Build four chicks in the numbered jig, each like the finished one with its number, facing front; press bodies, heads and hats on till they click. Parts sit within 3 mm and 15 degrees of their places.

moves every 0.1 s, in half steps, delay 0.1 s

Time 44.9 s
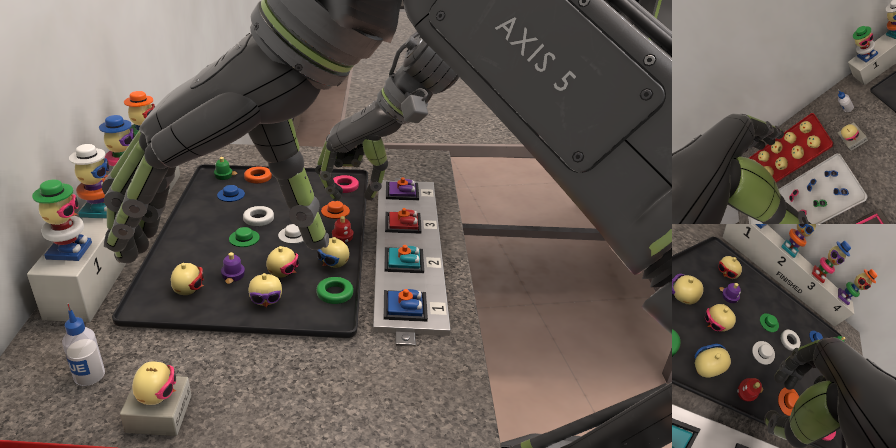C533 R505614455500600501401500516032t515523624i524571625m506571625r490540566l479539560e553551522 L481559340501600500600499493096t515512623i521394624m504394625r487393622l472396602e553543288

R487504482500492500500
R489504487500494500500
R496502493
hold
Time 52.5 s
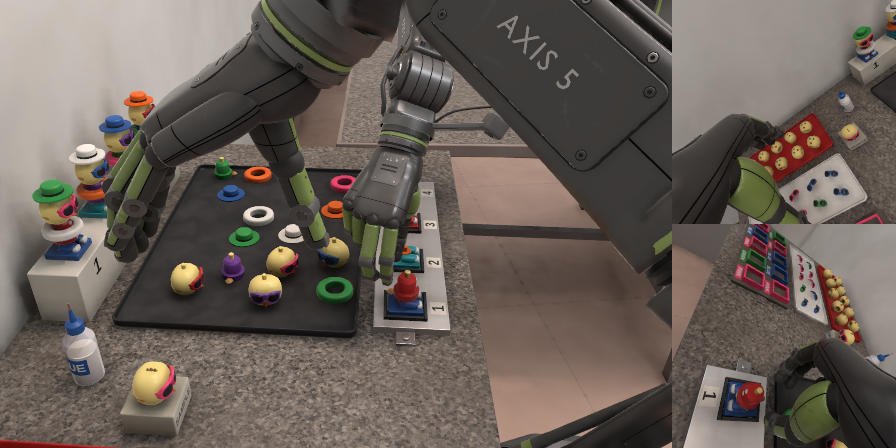C533 R513614411497600500455498410033t515522625i524571626m506571625r490541562l478540557e538544504 L481559340501600500600499493096t515512623i521394624m504394625r487393622l472396602e553542288

R410496530499488498500
R410498530500488500500r500500502l500500501
R412502530500490500500
R414502529500490500500
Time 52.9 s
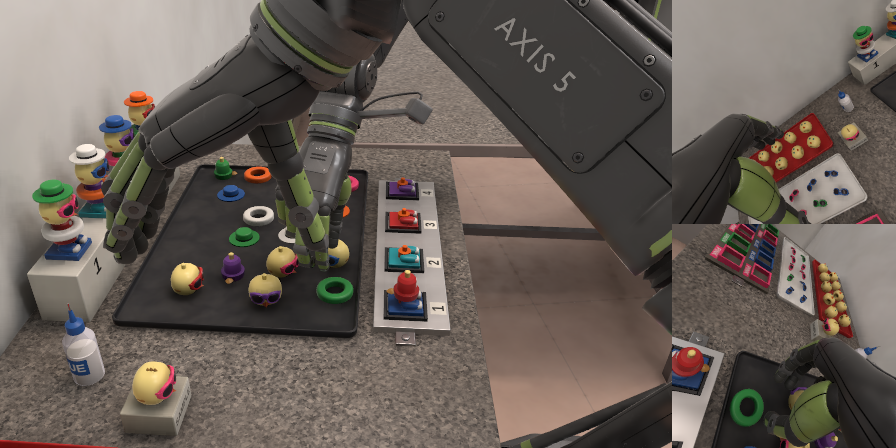C533 R493614417498600500463499407033t515522625i524570626m506571625r490541565l478540558e537541503 L481559340501600500600499493096t515512623i521394624m504394625r487393622l472396602e553543288

R414504529500488500500r500499501l501499501
R412504530500488500500
R415506531500488500500
R426504527500490500500
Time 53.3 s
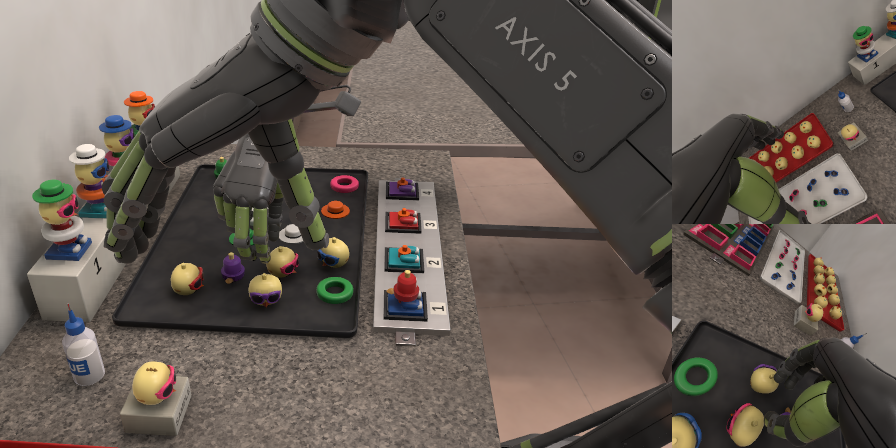C533 R474615423500600500471500404033t515522625i524570626m506571625r490540566l479539560e534550497 L481559340501600500600499493096t515512623i521394624m504394625r487393622l472396602e553543288

R442504522501494502500
R469500513501496502500
R492500506
R502498504
